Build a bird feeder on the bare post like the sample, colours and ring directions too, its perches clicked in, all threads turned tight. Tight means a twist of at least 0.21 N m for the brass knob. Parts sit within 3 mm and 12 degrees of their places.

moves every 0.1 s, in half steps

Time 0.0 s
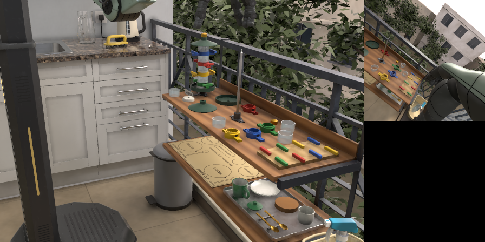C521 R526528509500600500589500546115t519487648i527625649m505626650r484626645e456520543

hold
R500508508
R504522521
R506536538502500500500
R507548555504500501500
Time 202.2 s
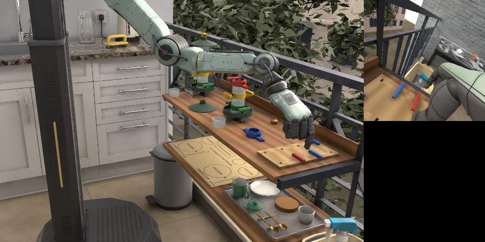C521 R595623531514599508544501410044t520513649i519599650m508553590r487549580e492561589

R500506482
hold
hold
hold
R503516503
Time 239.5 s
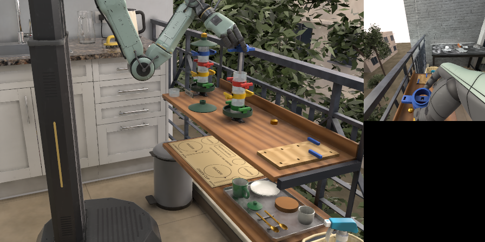C521 R558564629561578516525500403032t519521649i519590650m508554576r486552567e459587631

R500508500
R500516500
R498522500
R498524500
R500534500
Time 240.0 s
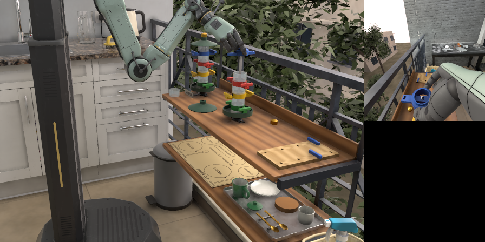C521 R558569629561578516525500403032t519521649i519590650m508554576r486552567e455588630

R500548500
R500556500
R500556500
R500546500
R498532500
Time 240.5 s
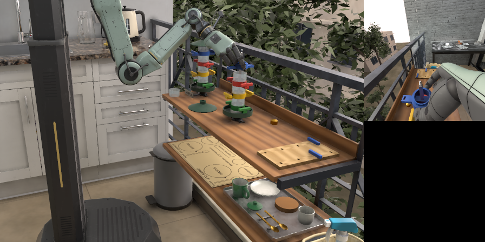C521 R558583629561578516525500403032t519521649i519590650m508554576r486552567e446591627

R498524500
R500520500
R500512500
hold
hold
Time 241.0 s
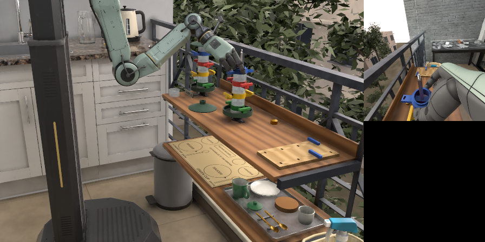C521 R558587629561578516525500403032t520521649i519590650m508554576r486552567e443592626

Rt500510499i502490499
Rt499500500i500499500
Rt500499500i500501500
hold
Rt500499500i500501500
hold
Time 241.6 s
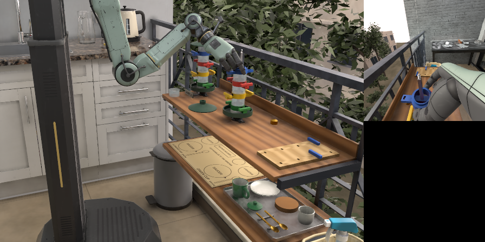C521 R558587629561578516525500403036t520519649i519593650m508554576r486552567e444592626

Rt500495500i500505500m500500501r500500501
Ri500506500m500499506r500498506
Rt500497500i500504500m500499507r500497508
Rm500500507r500497508
Rm500500507r500499506
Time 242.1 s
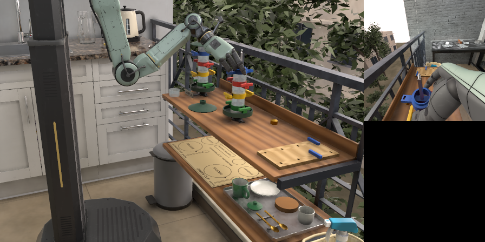C521 R558587629561578516525500403042t520514649i519598650m508553583r486548576e443592626

Rm500499506r500500504
Rm500499505r500500503
hold
hold
R491484496500498500500t500499500i501501500
R482470488500496502500
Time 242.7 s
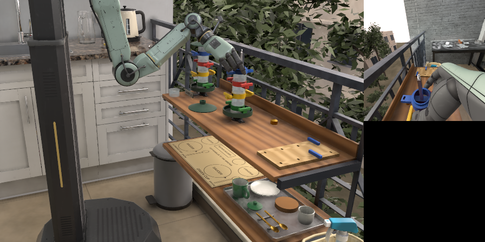C521 R558586628560578516526500403042t520514649i519598650m508552590r486548580e443592626

R479462475499496504500i500501500
R481462463499494506500t500499500
R492470453499494506500
R504482444499494506500
R518496434497494505500
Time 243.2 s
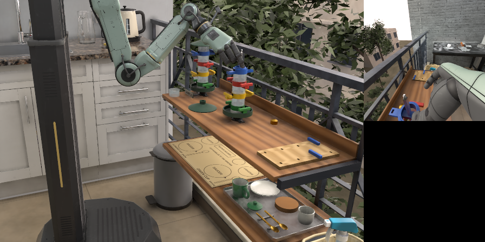C521 R554578617556581518531500405043t520513649i519599650m508552590r486548580e446591624

R530508429497494505500
R544524430499496506500
R556536430497496505500
R563544436497496505500
R566548443497498503500
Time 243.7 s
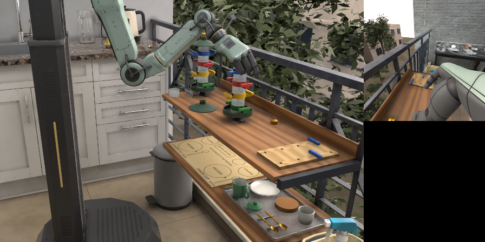C521 R567585598550585520536500407043t520513649i519599650m508552590r486548580e454589619

R565552446497500503500
R566554449497498503500
R570554452497498503500
R568556451497500503500
R567556453497498503500
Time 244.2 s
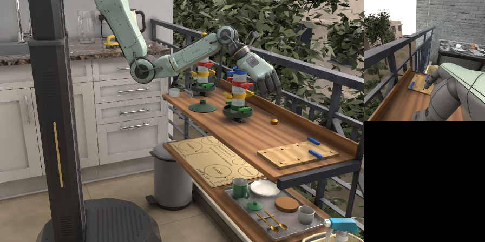C521 R585600584545587519538501408043t520513649i519599650m508552590r486548580e466585613

R567556453497498503500
R568554451497500503500
R568554451497498503500
R563550454497498503500
R556546457
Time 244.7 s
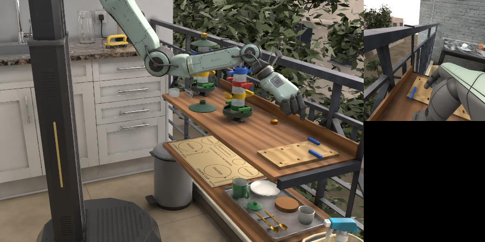C521 R603615570540590519540501409043t520513649i519599650m508552590r486548580e481575606

R551542462496500501500
R546538467496498501500
R536530475498498502500
R526520485
R516512493
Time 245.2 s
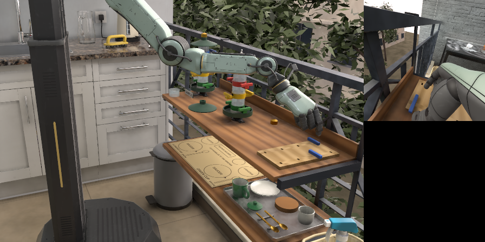C521 R614624562538591518542501409043t520513649i519599650m508552590r486548580e494564601

hold
hold
hold
hold
R509514504
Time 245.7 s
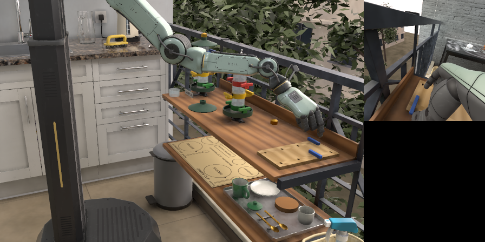C521 R615625561539590518542500409043t520513649i519599650m508552590r486548580e495563601

R519528508
R520534510
R516536510
R509530504e529470498
R504520501e519480498
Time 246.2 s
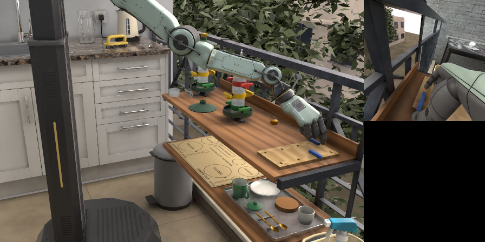C521 R620633563539591518542500409043t520513649i519599650m508552590r486548580e503554600

R500512500
hold
hold
Rt500502500i500498500
Rt500505500i500495500
hold
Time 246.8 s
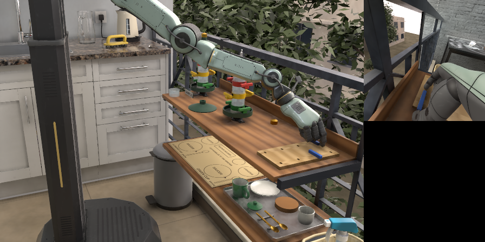C521 R620635563539590518542500409039t520516649i519596650m508552590r486548580e504553600

Rt500504500i500495500
Rt500504500i500495500
Rt500504500i500495500
Rt500504500i500495500
hold
Rt501510498i502489498m500500497r500501497
Rt501518497i502482497m500499496r500500496
